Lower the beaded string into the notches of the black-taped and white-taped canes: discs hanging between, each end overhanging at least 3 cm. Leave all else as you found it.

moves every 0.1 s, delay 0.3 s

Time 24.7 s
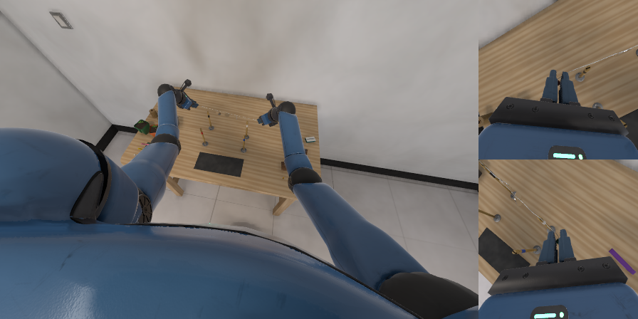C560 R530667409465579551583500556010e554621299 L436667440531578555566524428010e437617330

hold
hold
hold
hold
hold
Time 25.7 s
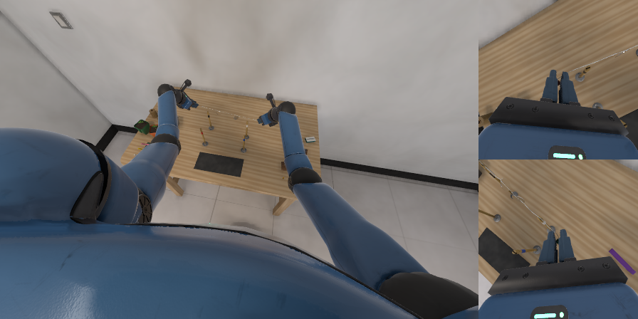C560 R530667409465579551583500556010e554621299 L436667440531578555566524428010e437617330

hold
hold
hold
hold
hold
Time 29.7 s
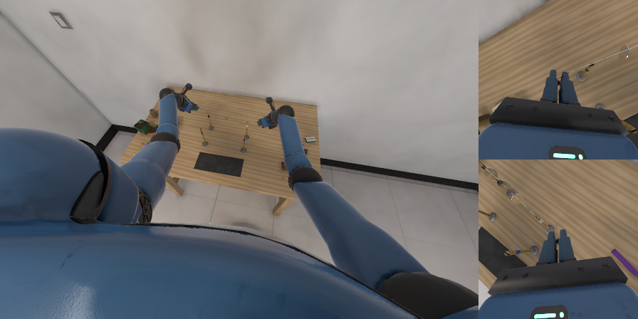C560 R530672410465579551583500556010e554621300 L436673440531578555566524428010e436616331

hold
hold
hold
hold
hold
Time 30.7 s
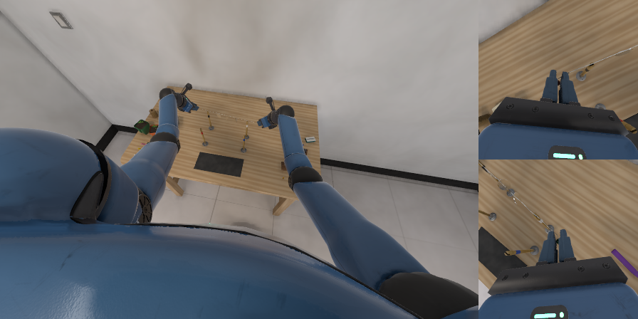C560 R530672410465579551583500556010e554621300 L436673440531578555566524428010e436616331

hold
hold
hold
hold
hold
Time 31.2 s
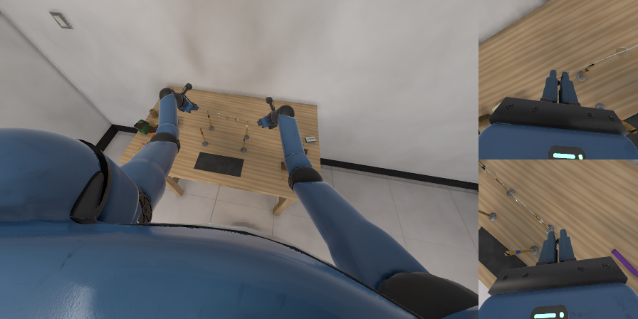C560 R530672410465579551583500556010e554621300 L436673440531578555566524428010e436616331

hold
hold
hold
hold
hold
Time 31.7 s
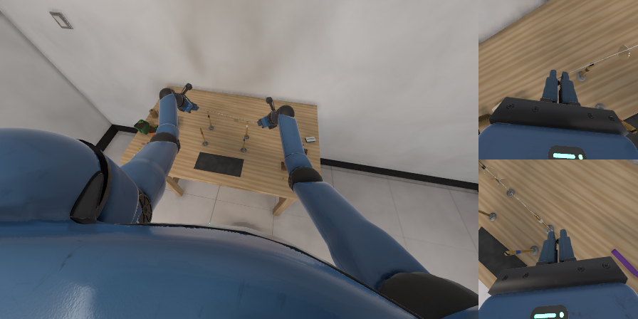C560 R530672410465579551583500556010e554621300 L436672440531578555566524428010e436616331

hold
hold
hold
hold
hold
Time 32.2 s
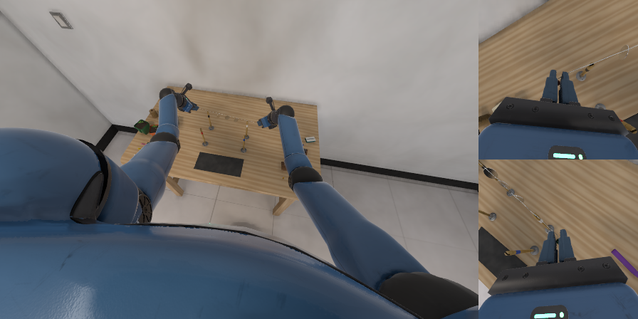C560 R530672410465579551583500556010e554621300 L436672440531578555566524428010e436616331

hold
hold
hold
hold
hold
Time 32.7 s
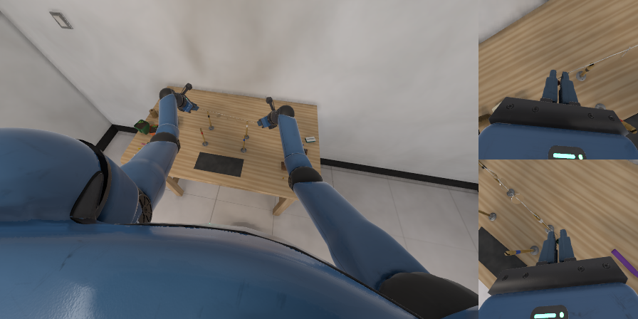C560 R530672410465579551583500556010e554621300 L436672440531578555566524428010e436616331

hold
hold
hold
hold
hold
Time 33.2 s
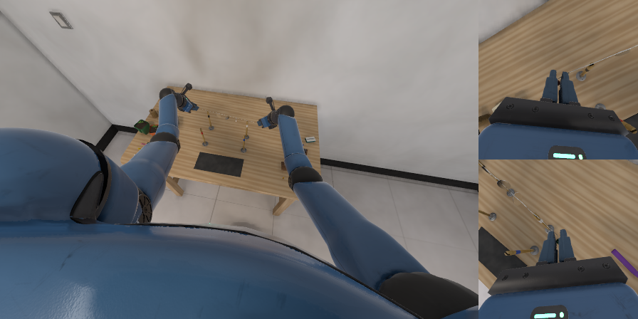C560 R530672410465579551583500556010e554621300 L436673440531578555566524428010e436616331

hold
hold
hold
hold
hold
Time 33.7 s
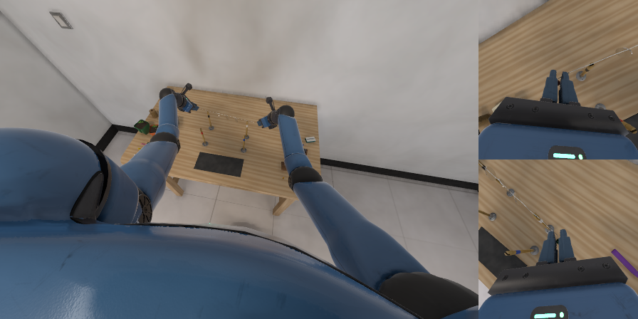C560 R530672410465579551583500556010e554621300 L436673440531578555566524428010e436616331

hold
hold
hold
hold
hold
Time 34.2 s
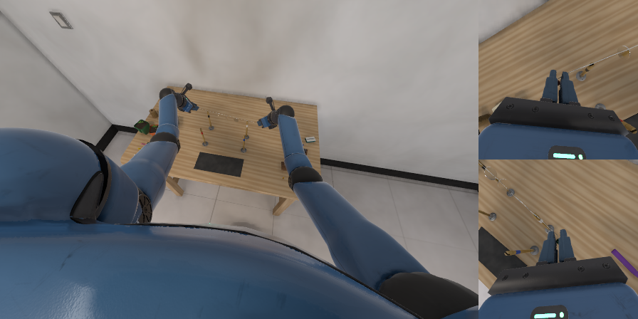C560 R530672410465579551583500556010e554621300 L436672440531578555566524428010e436616331

hold
hold
hold
hold
hold
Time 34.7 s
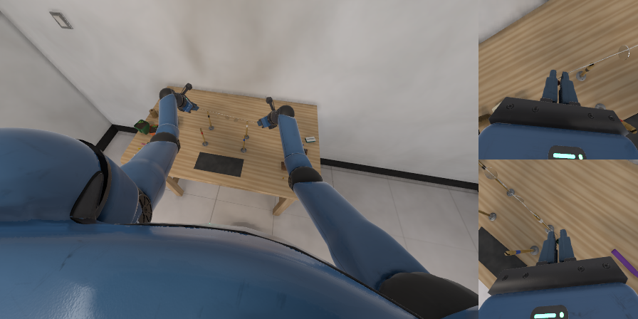C560 R530672410465579551583500556010e554621300 L436673440531578555566524428010e436616331

hold
hold
hold
hold
hold
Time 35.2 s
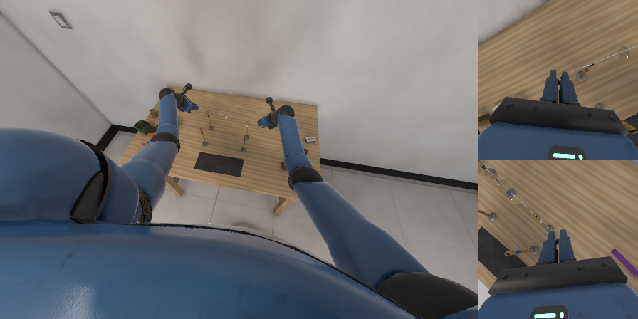C560 R530672410465579551583500556010e554621300 L436672440531578555566524428010e436616331

hold
hold
hold
hold
hold
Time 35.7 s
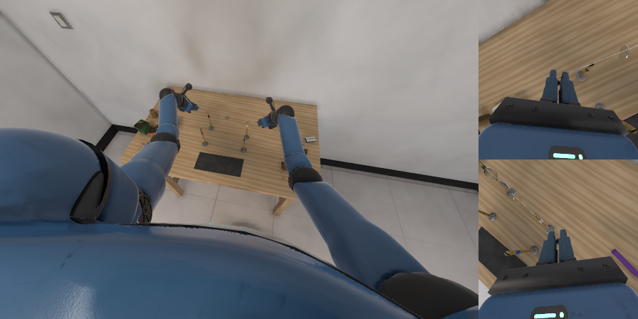C560 R530672410465579551583500556010e554621300 L436673440531578555566524428010e436616331

hold
hold
hold
hold
hold
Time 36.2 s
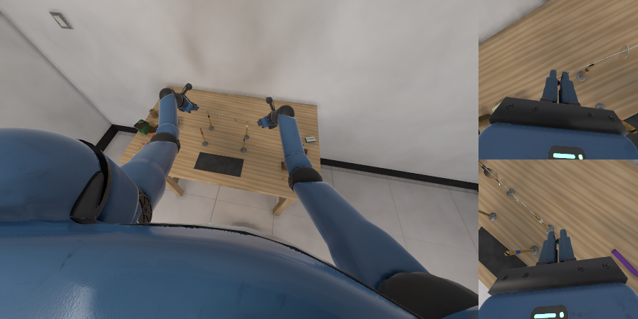C560 R530672410465579551583500556010e554621300 L436673440531578555566524428010e436616331

hold
hold
hold
hold
hold
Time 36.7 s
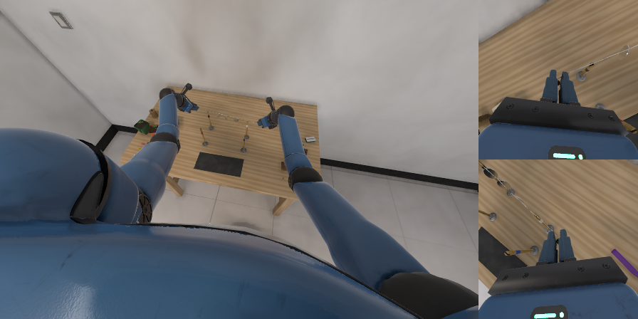C560 R530672410465579551583500556010e554621300 L436673440531578555566524428010e436616331

hold
hold
hold
hold
R500501500 L500501500
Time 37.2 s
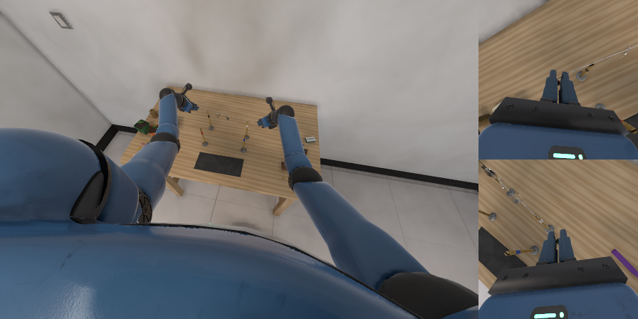C560 R530672410465579551583500556010e554621300 L436672440531578555566524428010e436616331

R500503500 L500503500
R500504499 L500504500
R501505499 L500505500
R501506500 L500506500
R500505500 L500505500
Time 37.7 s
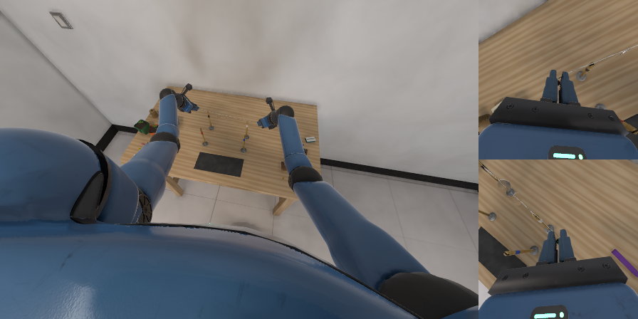C560 R530673410465579551583500556010e554620300 L436673440531578555566524428010e436616331

R500503499 L500503500
R500502499 L500502500
hold
hold
hold
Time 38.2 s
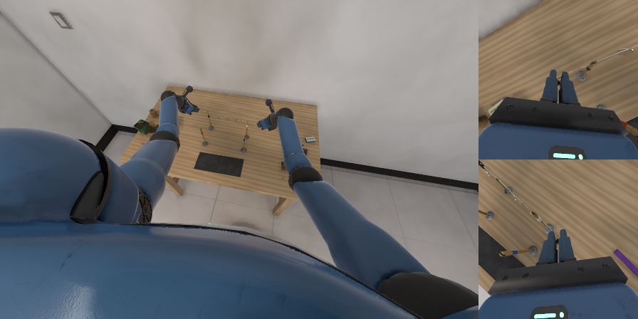C560 R530676410465579551583500556010e554620300 L436676440531578555566524428010e436615332

R500500500
hold
hold
hold
hold
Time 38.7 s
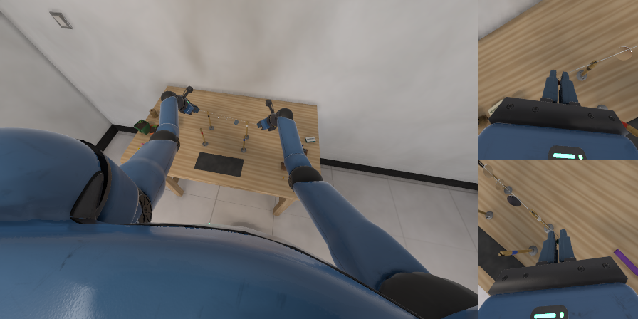C560 R530676410465579551583500556010e554620301 L436677440531578555566524428010e436615332

hold
hold
hold
hold
hold
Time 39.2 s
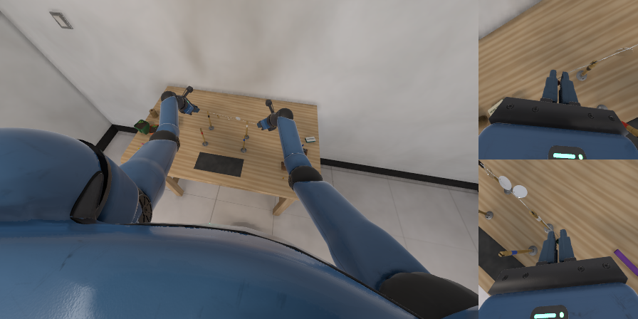C560 R530676410465579551583500556010e554620301 L436677440531578555566524428010e436615332

hold
hold
hold
hold
hold
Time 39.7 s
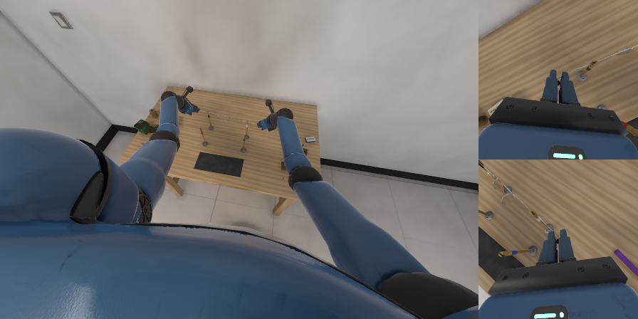C560 R530676410465579551583500556010e554620301 L436677440531578555566524428010e436615332

hold
hold
hold
hold
hold
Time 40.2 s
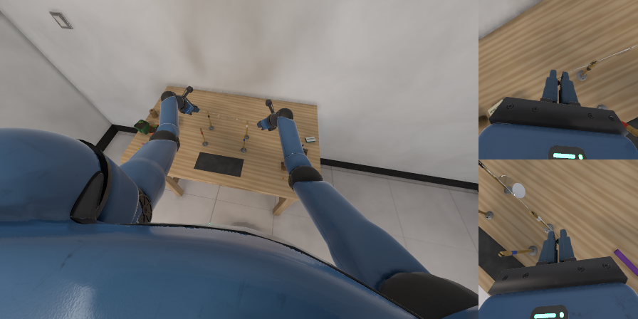C560 R530676410465579551583500556010e554620301 L436677440531578555566524428010e436615332

hold
hold
hold
hold
hold
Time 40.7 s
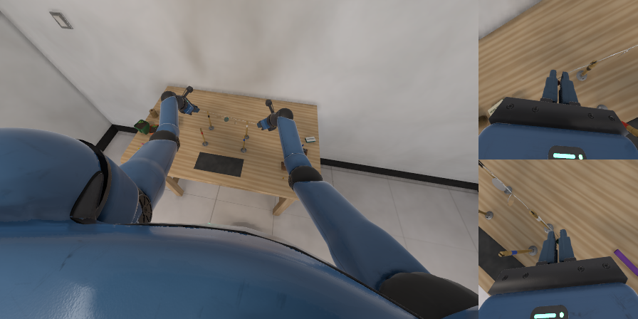C560 R530676410465579551583500556010e554620301 L436677440531578555566524428010e436615332

hold
hold
hold
hold
hold
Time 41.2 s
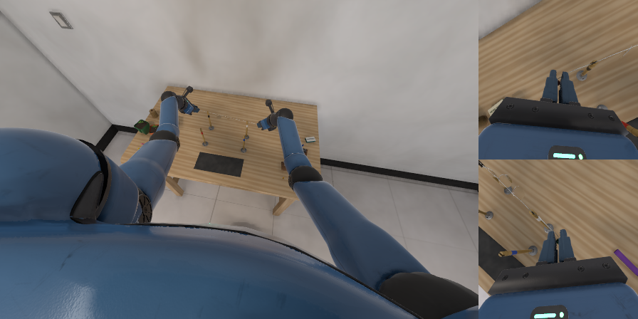C560 R530676410465579551583500556010e554620301 L436677440531578555566524428010e436615332

hold
hold
hold
hold
hold
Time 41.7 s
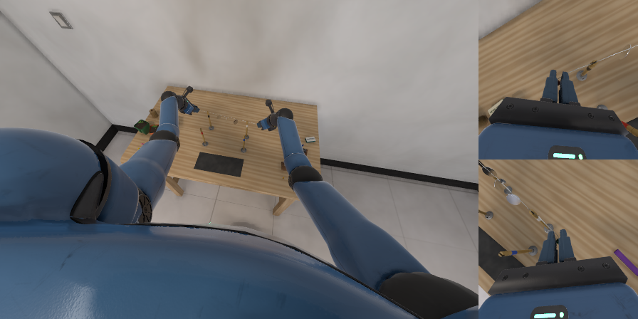C560 R530676410465579551583500556010e554620301 L436677440531578555566524428010e436615332

hold
hold
hold
hold
hold
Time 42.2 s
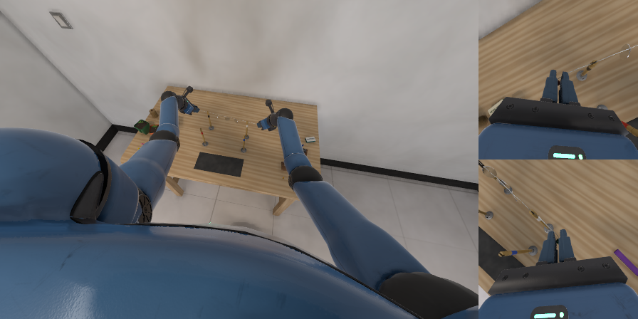C560 R530676410465579551583500556010e554620301 L436677440531578555566524428010e436615332

hold
hold
hold
hold
hold
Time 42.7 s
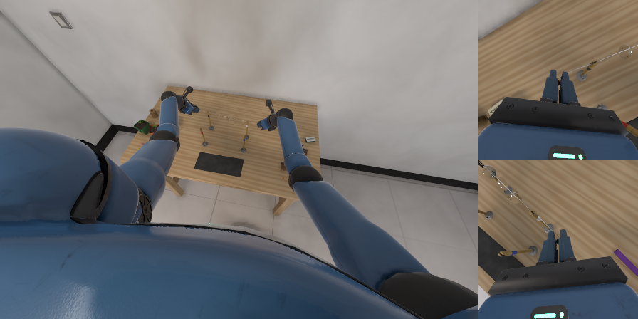C560 R530676410465579551583500556010e554620301 L436677440531578555566524428010e436615332

hold
hold
hold
hold
hold
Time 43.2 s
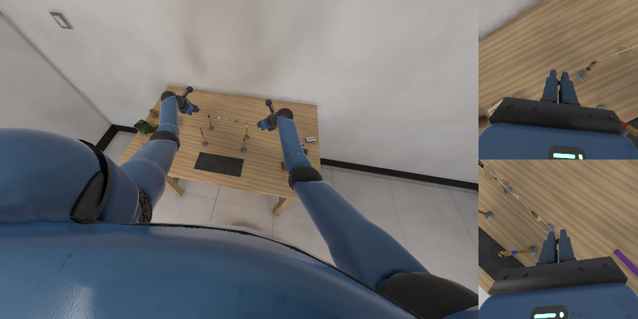C560 R530676410465579551583500556010e554620301 L436677440531578555566524428010e436615332

hold
hold
hold
hold
hold
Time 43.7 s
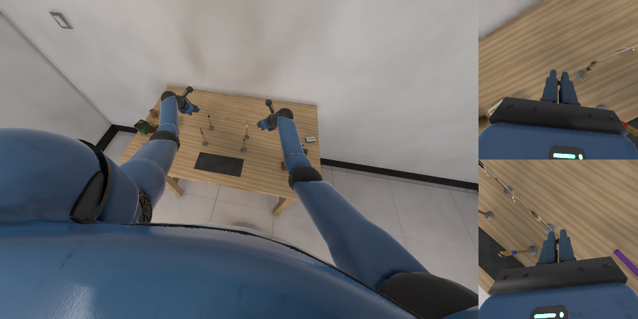C560 R530676410465579551583500556010e554620301 L436677440531578555566524428010e436615332

hold
hold
hold
hold
hold
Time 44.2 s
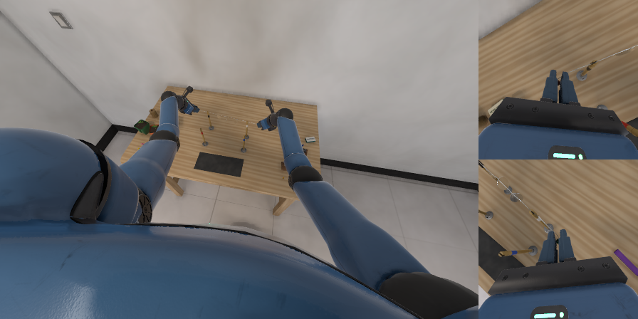C560 R530676410465579551583500556010e554620301 L436677440531578555566524428010e436615332

hold
hold
hold
hold
hold
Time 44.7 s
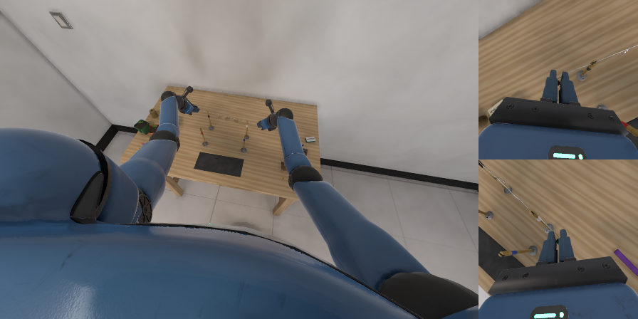C560 R530676410465579551583500556010e554620301 L436677440531578555566524428010e436615332

hold
hold
hold
hold
hold
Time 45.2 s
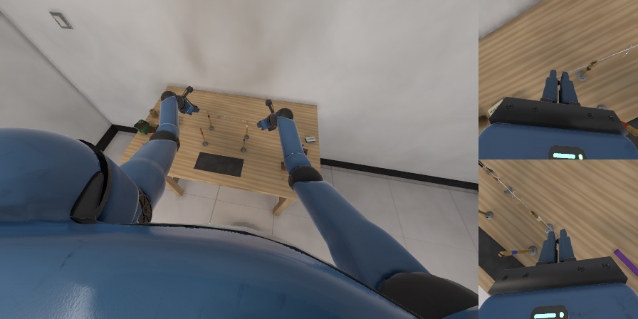C560 R530676410465579551583500556010e554620301 L436677440531578555566524428010e436615332

hold
hold
hold
hold
hold
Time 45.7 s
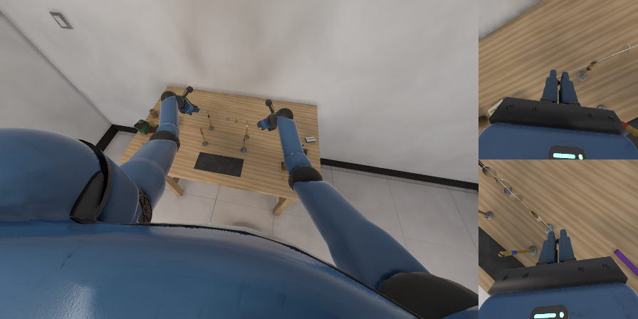C560 R530676410465579551583500556010e554620301 L436677440531578555566524428010e436615332

hold
hold
hold
hold
hold
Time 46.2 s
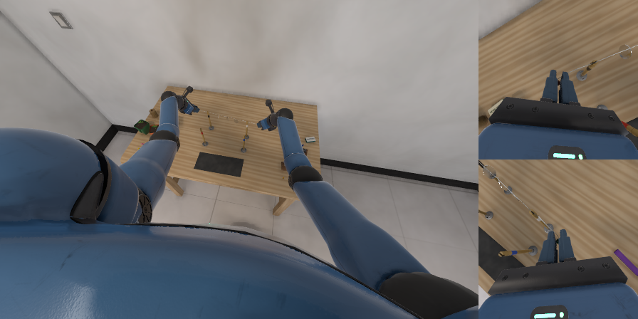C560 R530676410465579551583500556010e554620301 L436677440531578555566524428010e436615332

hold
hold
hold
hold
hold
